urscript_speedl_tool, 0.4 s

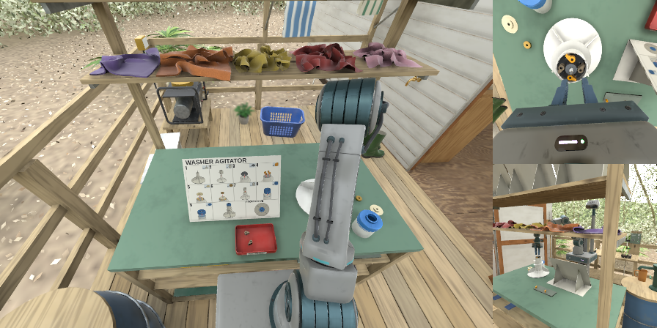R 366 567 567, -1 100 1, -96 0 -27, 27. Base. Camera 824, 0 71 70, 100 0 0

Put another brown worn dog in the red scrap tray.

speedl(in_tool([0.028, 0.035, -0.001, 0.00, 0.01, -1.77]), a=5)
rq_move(186)
set_base([0.000, 0.000, 0.000])
